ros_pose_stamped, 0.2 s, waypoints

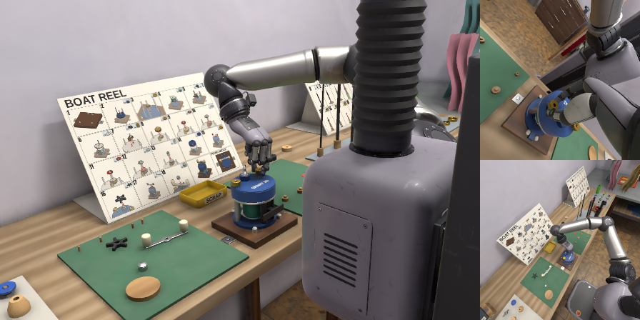R 401 -162 110, 0 2 -100, -100 6 0, 6, tips 14 26 104, 13 51 105, 6 38 53, -9 36 47. Base. Camera -158 409 429, 69 -64 -35, -69 -72 -5
pose: {position: {x: 0.4010, y: -0.1621, z: 0.1097}, orientation: {x: -0.687, y: 0.727, z: 0.006, w: 0.006}}
gripper: {position: 0.0058}
thumb: {thumb_x: 0.0140, thumb_y: 0.0264, thumb_z: 0.1043}
index: {index_x: 0.0134, index_y: 0.0514, index_z: 0.1051}
middle: {middle_x: 0.0057, middle_y: 0.0382, middle_z: 0.0528}
ring: {ring_x: -0.0087, ring_y: 0.0357, ring_z: 0.0467}
base: {forward: 0.0000, left: 0.0000, turn_left: 0.000}

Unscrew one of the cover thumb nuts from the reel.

pose: {position: {x: 0.4001, y: -0.1625, z: 0.1100}, orientation: {x: -0.839, y: 0.544, z: 0.004, w: 0.001}}
gripper: {position: 0.0000}
thumb: {thumb_x: 0.0138, thumb_y: 0.0370, thumb_z: 0.1012}
index: {index_x: 0.0150, index_y: 0.0402, index_z: 0.1014}
middle: {middle_x: 0.0056, middle_y: 0.0377, middle_z: 0.0534}
ring: {ring_x: -0.0087, ring_y: 0.0353, ring_z: 0.0474}
